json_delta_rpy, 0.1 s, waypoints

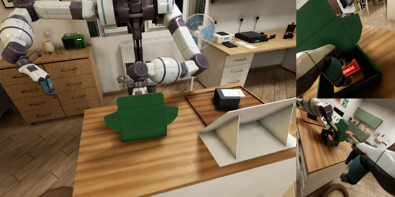R 520 -503 198, 10 13 -99, 71 69 16, 24, tips 21 27 153, 22 89 154, 8 55 93. L 657 -65 63, 0 -1 -100, -100 -1 0, 53, tips 21 -21 153, 30 -95 155, 6 -95 155. Base. Camera 1293 -69 640, -81 7 -57, 13 99 -5

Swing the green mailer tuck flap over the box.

{"right": {"position": {"x": 0.0, "y": -0.1, "z": 0.2}, "rotation": {"roll": 0.4, "pitch": -0.2, "yaw": 0.6}, "thumb": {"thumb_x": 0.2, "thumb_y": -0.3, "thumb_z": -0.1}, "index": {"index_x": -0.2, "index_y": -0.1, "index_z": -0.1}, "middle": {"middle_x": -0.1, "middle_y": -0.3, "middle_z": 0.3}}, "left": {"position": {"x": -15.9, "y": 16.5, "z": 66.6}, "rotation": {"roll": 0.1, "pitch": 0.1, "yaw": 0.0}, "thumb": {"thumb_x": 0.0, "thumb_y": 0.2, "thumb_z": 0.0}, "index": {"index_x": 0.0, "index_y": -0.1, "index_z": 0.0}, "middle": {"middle_x": 0.4, "middle_y": -0.1, "middle_z": -0.2}}, "base": {"forward": -0.8, "left": -0.6, "turn_left": 0.0}}
